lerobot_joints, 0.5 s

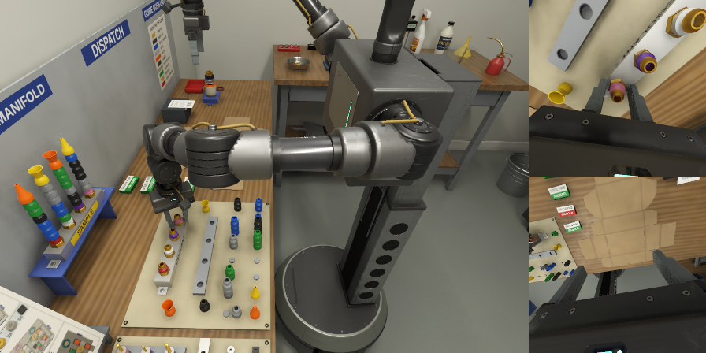R joints 141 20 -136 81 -77 50 136, 557 -288 395, 0 0 -100, 0 -100 0, 110. L joints 93 10 -113 70 -70 10 86, 604 135 46, 0 0 -100, 91 42 0, 36. Torso joints 756. Base. Camera 379 734 726, -4 -76 -65, -100 4 2
{"right_j1.pos": 141.2, "right_j2.pos": 20.1, "right_j3.pos": -135.8, "right_j4.pos": 80.7, "right_j5.pos": -77.5, "right_j6.pos": 49.9, "right_j7.pos": 136.3, "right_grip.pos": 100, "left_j1.pos": 93.3, "left_j2.pos": 10.2, "left_j3.pos": -112.7, "left_j4.pos": 70.5, "left_j5.pos": -70.1, "left_j6.pos": 10.2, "left_j7.pos": 86.3, "left_grip.pos": 32, "t1.pos": 755.9, "forward.pos": 0.0, "left.pos": 0.0, "turn_left.pos": 0.0}

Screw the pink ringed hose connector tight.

{"right_j1.pos": 141.4, "right_j2.pos": 19.9, "right_j3.pos": -136.0, "right_j4.pos": 80.4, "right_j5.pos": -77.7, "right_j6.pos": 50.2, "right_j7.pos": 136.0, "right_grip.pos": 100, "left_j1.pos": 93.6, "left_j2.pos": 10.3, "left_j3.pos": -112.6, "left_j4.pos": 70.6, "left_j5.pos": -70.3, "left_j6.pos": 10.4, "left_j7.pos": 139.3, "left_grip.pos": 16, "t1.pos": 753.9, "forward.pos": 0.0, "left.pos": 0.0, "turn_left.pos": 0.0}
